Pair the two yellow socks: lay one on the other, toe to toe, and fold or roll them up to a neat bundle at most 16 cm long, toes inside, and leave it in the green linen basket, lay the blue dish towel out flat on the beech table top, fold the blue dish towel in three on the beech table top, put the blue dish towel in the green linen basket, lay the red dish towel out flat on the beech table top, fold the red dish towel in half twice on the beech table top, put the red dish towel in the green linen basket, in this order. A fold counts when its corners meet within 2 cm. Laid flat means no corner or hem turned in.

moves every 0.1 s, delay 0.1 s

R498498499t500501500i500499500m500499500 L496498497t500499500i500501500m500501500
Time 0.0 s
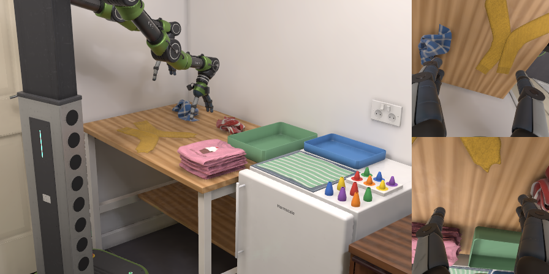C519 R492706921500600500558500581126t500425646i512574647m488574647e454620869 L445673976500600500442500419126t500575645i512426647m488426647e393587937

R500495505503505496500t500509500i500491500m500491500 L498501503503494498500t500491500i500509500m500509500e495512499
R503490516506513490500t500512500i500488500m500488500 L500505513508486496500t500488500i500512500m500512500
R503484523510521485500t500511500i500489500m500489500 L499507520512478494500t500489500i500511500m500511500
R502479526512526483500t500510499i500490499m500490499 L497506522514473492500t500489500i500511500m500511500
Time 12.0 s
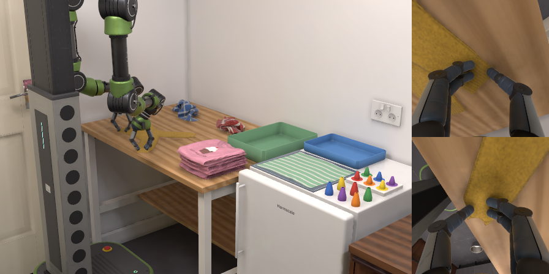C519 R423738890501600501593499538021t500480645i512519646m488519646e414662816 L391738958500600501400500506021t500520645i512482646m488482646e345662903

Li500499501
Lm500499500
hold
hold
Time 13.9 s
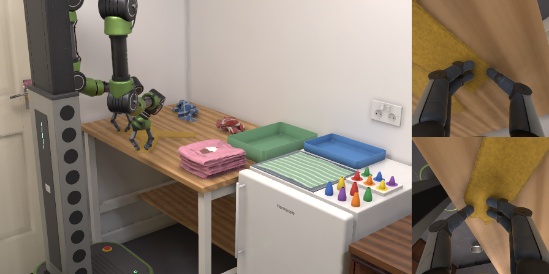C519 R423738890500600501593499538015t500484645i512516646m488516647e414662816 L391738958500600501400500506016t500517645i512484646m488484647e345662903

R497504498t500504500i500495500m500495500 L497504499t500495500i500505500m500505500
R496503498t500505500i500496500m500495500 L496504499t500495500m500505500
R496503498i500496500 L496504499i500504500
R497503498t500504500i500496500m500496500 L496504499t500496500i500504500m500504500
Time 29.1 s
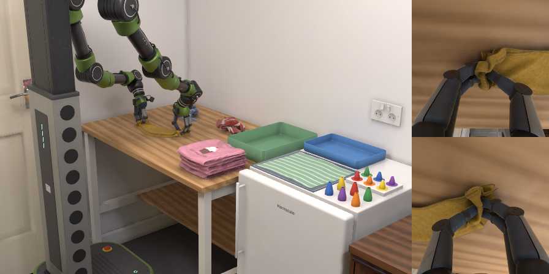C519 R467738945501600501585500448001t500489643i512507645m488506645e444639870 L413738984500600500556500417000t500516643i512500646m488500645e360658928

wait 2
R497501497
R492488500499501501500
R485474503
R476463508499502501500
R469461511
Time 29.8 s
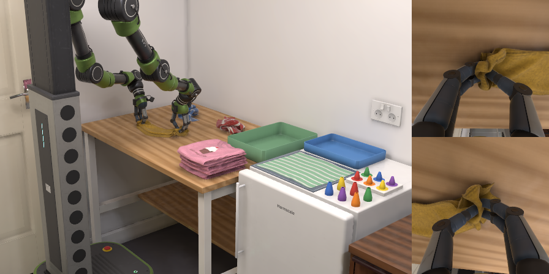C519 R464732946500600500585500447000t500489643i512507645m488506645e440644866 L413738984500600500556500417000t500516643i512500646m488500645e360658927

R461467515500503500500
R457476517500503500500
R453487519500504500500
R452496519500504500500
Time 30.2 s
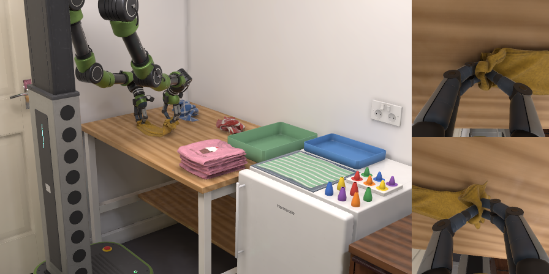C519 R451724951500600499583499444000t500489643i512507645m488506645e433647864 L413738984500600500556500417000t500516643i512500646m488500645e360658927

R455506518500504501500
R461512515
R470517512
R478520508501502500500
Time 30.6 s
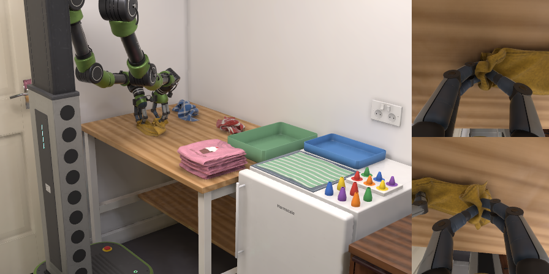C519 R438727957500600499581500441000t500489643i512507645m488506645e429646867 L413738984500600500556500417000t500516643i512500646m488500645e360658927

R484521506
R487521504
R491515503
hold
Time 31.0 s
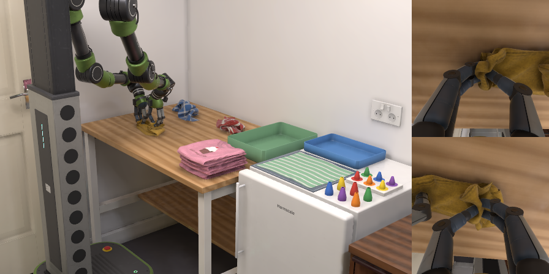C519 R433733959500600499580500440000t500489643i512506645m488506645e428643871 L413738984500600500556500417000t500516643i512500646m488500645e360658927

hold
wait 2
R499500499t500525485i500478488m500479489
R498500500t500518491i500486492m500487493
R497499501t500502499i500502498m500503499
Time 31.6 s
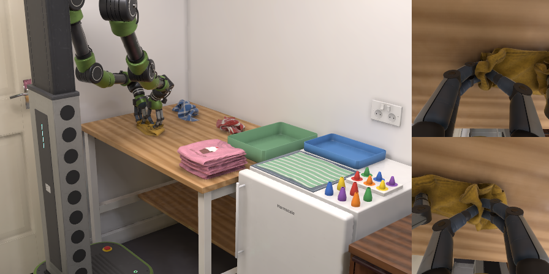C519 R432734959500600500580500440000t500489643i512507645m488506645e427643872 L413738984500600500556500417000t500516643i512500646m488500645e360658927

R497498502t500490502i500513501m500514501
R496497502t500488503i500515501m500515501
R496496502t500486503i500514502m500515502
R496492501t500494502i500507501m500506501
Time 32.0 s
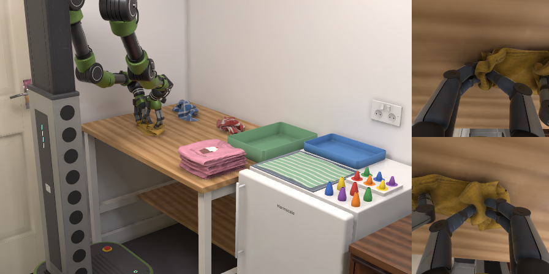C519 R431734960500600500580500440023t500479645i512520646m488520646e427643873 L413738984500600500556500417000t500516643i512500646m488500645e360658927

R497487501i500502500
R497480500t500501500i500499500m500499500
R500473498
R510469486
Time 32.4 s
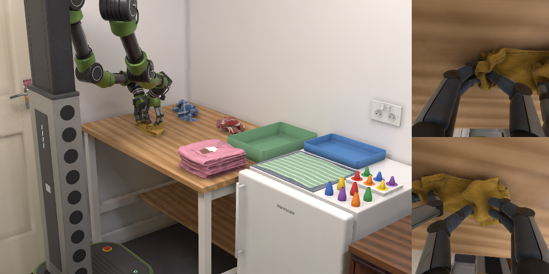C519 R430728961500600500580500440027t500477646i512522646m488522647e426645870 L413738984500600500556500417000t500516643i512500646m488500645e360658927

R522467472
R531471459500504500500
R535474451500508500500
R537478448499513500500
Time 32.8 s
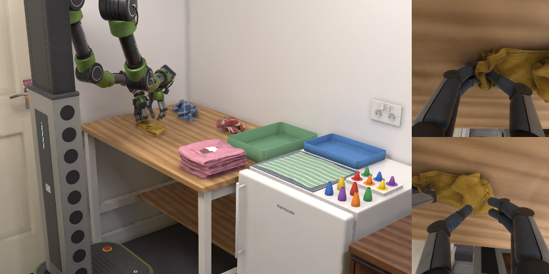C519 R440718948500600501577500436026t500477646i512521646m488521647e426652857 L413738984500600500556500417000t500516643i512500646m488500645e360658927

R537480446499515500500
R536482446499516500500
R534483448499516500500
R525488462
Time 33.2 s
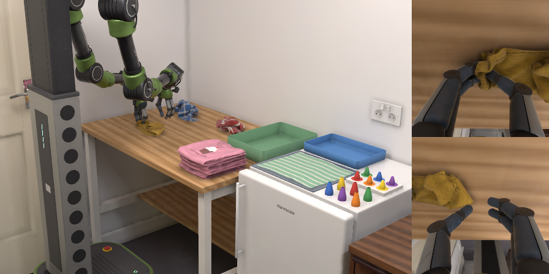C519 R450712934500600500566501425026t500477646i512521646m488521647e425658842 L413738984500600500556500417000t500516643i512500646m488500645e360658927

hold
hold
R501500497500501500500
hold
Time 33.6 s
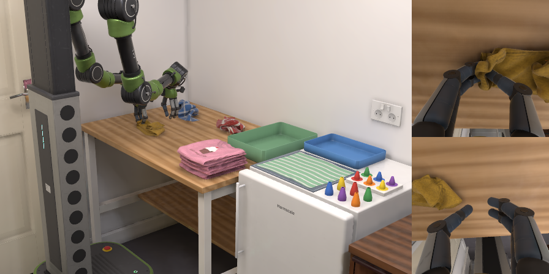C519 R454711929500600500562500422026t500477646i512521646m488521647e425659838 L413738984500600500557500417000t500516643i512500646m488500645e360658928

hold
hold
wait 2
L504484493
L509467486
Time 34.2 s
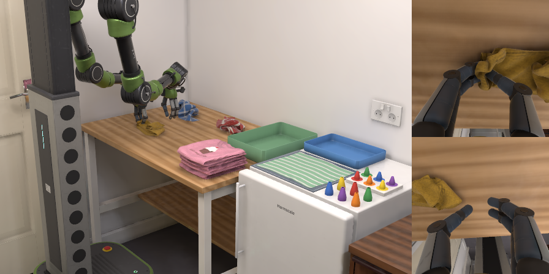C519 R454711928499600500562500422026t500477646i512521646m488521647e425659838 L413738984500600500557500417000t500516643i512500646m488500645e360658927

L515456477501501500500
L520454470
L525460463500502500500
L529468458
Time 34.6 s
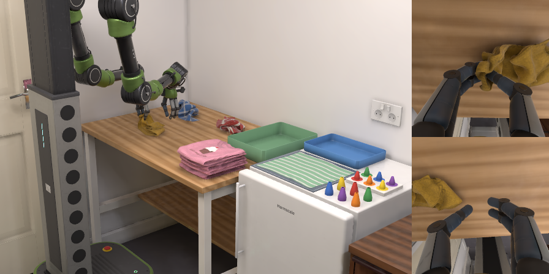C519 R454711929499600500562500422026t500477646i512521646m488521647e425659838 L418726977500600501556501417000t500516643i512500646m488500645e358660920

R500499499 L532481454
L533493453500501500500
L532505455500502500500
L529513459
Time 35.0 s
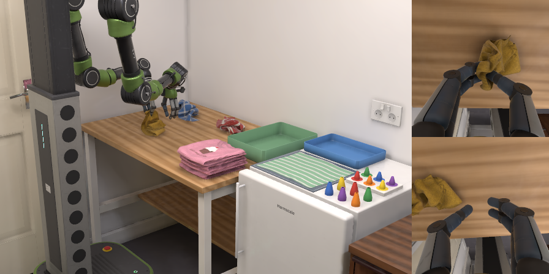C519 R454711929499600500562500422026t500477646i512521646m488521647e425659838 L428720963499600501555501416000t500516643i512500646m488500645e358660915

L522518467
L516521475
L512523482
L510523486
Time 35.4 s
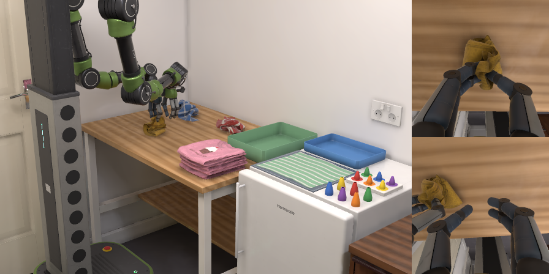C519 R454711928499600500562500422026t500477646i512521646m488521647e425659838 L435726953499600501554501416000t500516643i512500646m488500645e359660914

L506517490
L503509494
hold
hold
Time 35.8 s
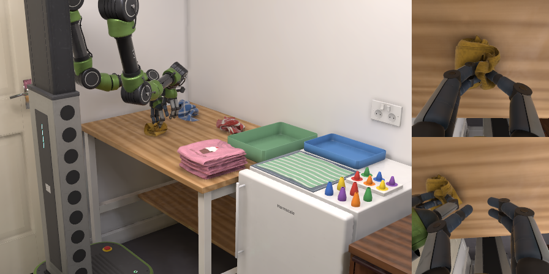C519 R454711928499600500562500422026t500477646i512521646m488521647e425659838 L437731950499600501554501416000t500516643i512500646m488500645e359660914

L500500499500501500500
hold
hold
hold
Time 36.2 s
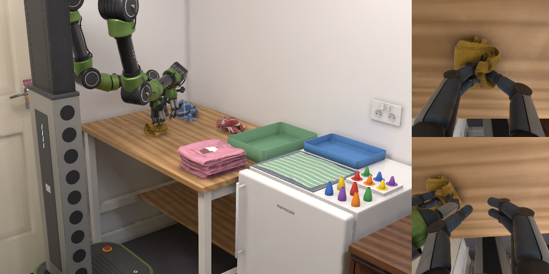C519 R454711928499600500562500422026t500477646i512521646m488521647e425659838 L438731950499600501553501415000t500516643i512500646m488500645e360660914

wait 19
Rt500499500i500501500m500501500
R501500497t500491500i500509500m500509500 Lt500476488i500520487m500516490
R502500495t500483500i500518500m500517500 L500500498t500488496i500503495m500500497
R504499493t500476500i500525500m500524500 L501500496t500502502i500485500m500484502
R505499493t500470499i500528500m500528500 L502499495t500506503i500480501m500480502
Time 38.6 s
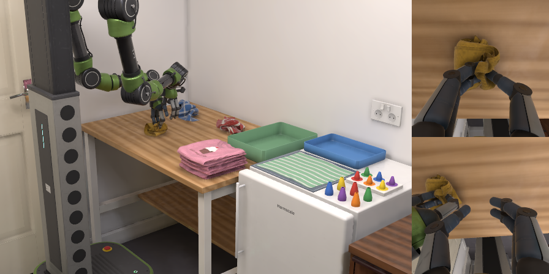C519 R454711928499600500562500421047t500467646i512531647m488531647e425659837 L438731950500600501553501415001t500515643i512497646m488497644e360660914

R505499493t500467498i500525500m500525500 L502498495t500509503i500480501m500480502
R504499494t500472496 L502497495500500500500i500483500m500488501
R503499495t500480495 L502493495t500503500i500488499m500496500
R502499497t500484495 L502488496i500492500
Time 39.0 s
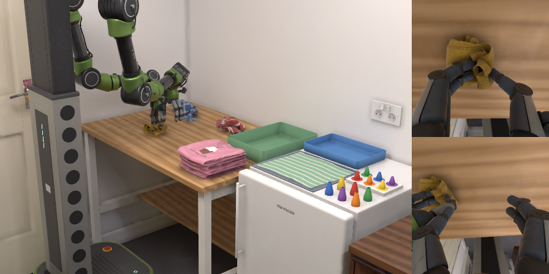C519 R456711925499600500562501422102t500439646i512559647m488558647e425659836 L438731948500600500553500415027t500521646i512477646m488478646e360660914

Rt500486496 L501478497m500501500
R498501501 L499470500i500499501
R492503508499501499500t500488497 L490465512i500505501
R485505516t500488497 L480464525t500505501i500507500
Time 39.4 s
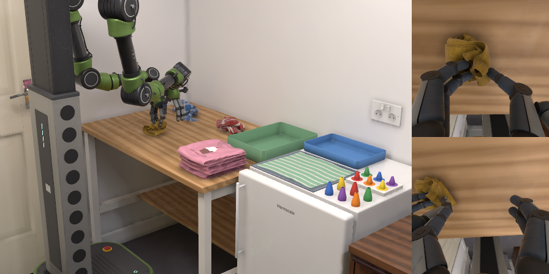C519 R457710925499600501562501422105t500437645i512560647m488560647e425659836 L437725949500600500553500415026t500518645i512472646m488479646e358661913

R479506523 L472467535t500507501
R477505528499499499500t500491498 L466471541500500500500t500507501
R476504532499497499500t500497500 L461477543503499498500i500502500
R474504533500496499500t500506502 L458480543506499495500t500501500
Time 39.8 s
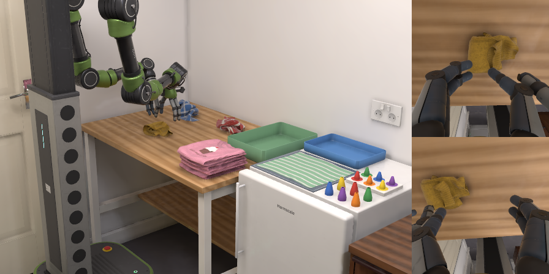C519 R452712932500600500562500421116t500427643i512560647m488560647e425658841 L429715960501600500553499415029t500524646i512478646m488479646e356661915

R473505535500495499500t500511503 L456483542509499493500t500498500
R471505536500494500500t500511502 L456484541511499492500
R471506537501494500500 L456485541511499492500
R472506535501494500500 L458487539510499492500t500499500
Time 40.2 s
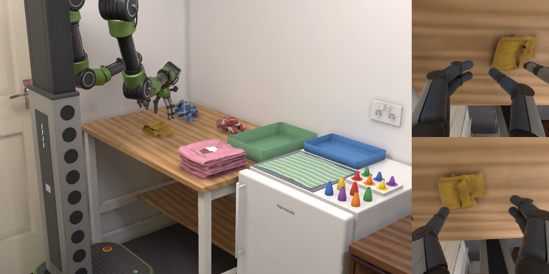C519 R443714944501600499566499425106t500437645i512560647m488560647e425655851 L415710974509599509554503416027t500523646i512479646m488479646e351661913

R479504525 L469491529508499495500
R488502514t500501500
hold
L498498500501500500500
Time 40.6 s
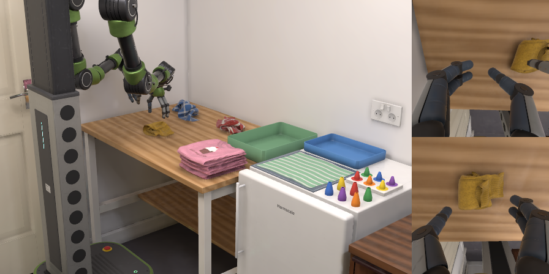C519 R437715952501600499569499428104t500439645i512560647m488560647e425653856 L406707983515597517555506417027t500523646i512479646m488479646e349662912

hold
hold
R502512498500506501500t500491500i500508500m500509500
R504522497500511501500t500488501i500513500m500513500
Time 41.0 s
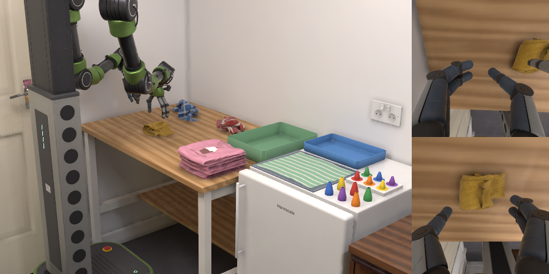C519 R437715952501600500569499428104t500439645i512560647m488560647e425653856 L406707983515597517555506417027t500523646i512479646m488479646e349662912

R505522496500511501500t500488500
R503513496501507500500t500494500
hold
R500502498 L500499498
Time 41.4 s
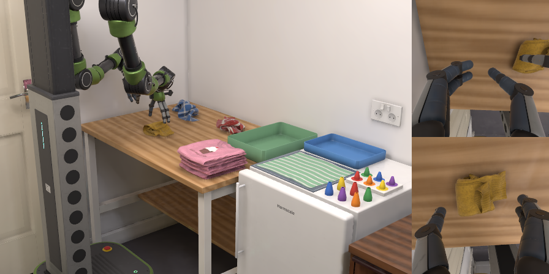C519 R438722951500600500561500421126t500426646i512573647m488573647e425653855 L406707984515597517555506417027t500523646i512479646m488479646e349662912

R500507499
R500515499
R500521500
R500524499
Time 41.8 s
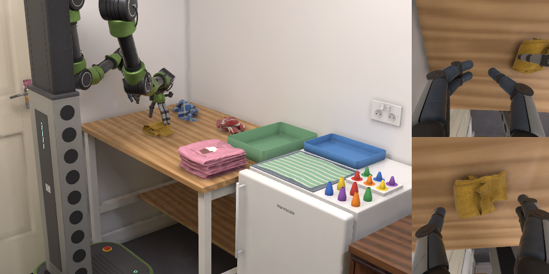C519 R438726952500600500561500421126t500426646i512573647m488573647e425653856 L406707983515597517555506417027t500523646i512479646m488479646e349662912

R499524499
R499524498
R499524499
R500523499
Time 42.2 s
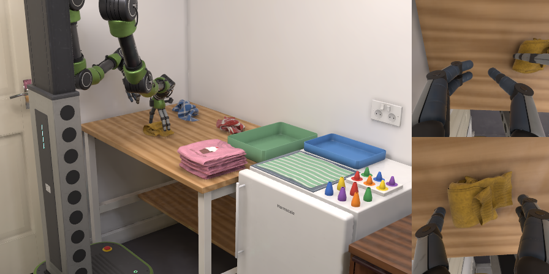C519 R438733952500600500561500421126t500426646i512573647m488573647e426652858 L406707983515597517555506417027t500523646i512479646m488479646e349662912

R500517498
R500509498
hold
hold
